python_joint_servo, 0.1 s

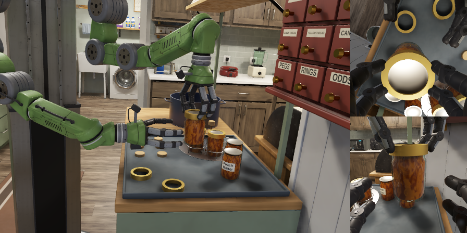R joints -36 -12 49 42 118 -44 -10, 483 280 188, 31 95 0, 95 -31 0, 97, tips 18 -56 147, 18 56 146, -18 56 146, -18 -57 147. L joints 19 -10 88 40 109 160 92, 505 349 254, 0 0 -100, -100 -3 0, 56, tips 19 35 146, 18 -37 146, -18 -35 146, -18 34 146. Torso joints 822. Base. Camera 1211 -228 485, -79 55 -27, 56 83 7
right.servo_j([-0.630, -0.211, 0.851, 0.725, 2.068, -0.764, -0.174])
right.gripper.move(0.097)
right.move_thumb(0.018, -0.056, 0.147)
right.move_index(0.018, 0.056, 0.146)
right.move_middle(-0.018, 0.056, 0.146)
right.move_ring(-0.018, -0.057, 0.147)
left.servo_j([0.323, -0.169, 1.535, 0.690, 1.904, 2.791, 1.610])
left.gripper.move(0.056)
left.move_thumb(0.019, 0.035, 0.146)
left.move_index(0.018, -0.037, 0.146)
left.move_middle(-0.018, -0.035, 0.146)
left.move_ring(-0.018, 0.034, 0.146)
torso.move(0.822)
base.move(0.000, 0.000, 0.000)

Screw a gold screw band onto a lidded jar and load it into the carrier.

right.servo_j([-0.666, -0.110, 0.792, 0.680, 2.083, -0.725, -0.207])
right.gripper.move(0.086)
right.move_thumb(0.018, -0.050, 0.147)
right.move_index(0.018, 0.052, 0.146)
right.move_middle(-0.018, 0.051, 0.146)
right.move_ring(-0.018, -0.054, 0.147)
left.servo_j([0.324, -0.167, 1.538, 0.686, 1.903, 2.793, 1.608])
left.gripper.move(0.041)
left.move_thumb(0.018, 0.009, 0.138)
left.move_index(0.021, 0.002, 0.133)
left.move_middle(-0.015, 0.003, 0.132)
left.move_ring(-0.015, -0.003, 0.133)
